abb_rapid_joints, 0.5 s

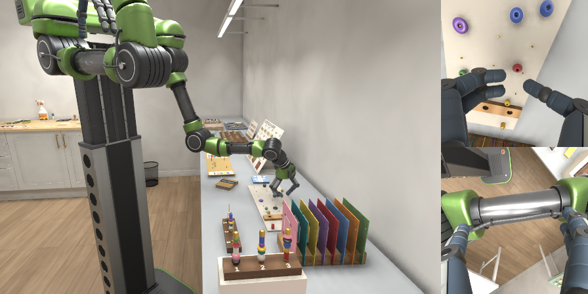R joints -2 78 129 -2 113 1, 268 -210 1560, 0 0 -100, 100 0 0, 126, tips 0 -75 146, 12 74 147, -12 74 147. L joints 15 14 81 -25 -64 -138, 579 394 914, -1 -1 -100, 61 79 -1, 21, tips 0 20 130, 12 -19 130, -12 -19 131. Torso joints 762. Base. Camera 983 -590 1437, -59 76 -27, 79 61 -1
T_ROB_R: MoveAbsJ [-2.1,77.8,129.1,-1.6,113.2,0.9], vmax, fine, tool0;
T_ROB_R: g_MoveTo 126.1;
T_ROB_R: Set_thumb [0.0,-74.8,145.6];
T_ROB_R: Set_index [11.5,73.6,146.7];
T_ROB_R: Set_middle [-11.5,73.6,146.7];
T_ROB_L: MoveAbsJ [14.7,13.7,81.1,-25.2,-64.0,-137.6], vmax, fine, tool0;
T_ROB_L: g_MoveTo 21.4;
T_ROB_L: Set_thumb [0.0,19.7,129.7];
T_ROB_L: Set_index [11.5,-18.8,130.4];
T_ROB_L: Set_middle [-11.5,-18.8,130.5];
Set_torso [762.0];
Set_base [0.0,0.0,0.0];

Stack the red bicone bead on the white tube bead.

T_ROB_R: MoveAbsJ [-2.1,77.8,129.2,-1.6,113.1,1.0], vmax, fine, tool0;
T_ROB_L: MoveAbsJ [15.3,14.2,78.1,-25.8,-60.9,-136.8], vmax, fine, tool0;
T_ROB_L: g_MoveTo 21.0;
T_ROB_L: Set_thumb [0.0,19.6,129.8];
T_ROB_L: Set_index [11.5,-18.2,130.0];
T_ROB_L: Set_middle [-11.5,-18.9,130.2];
Set_base [0.0,-0.3,0.0];
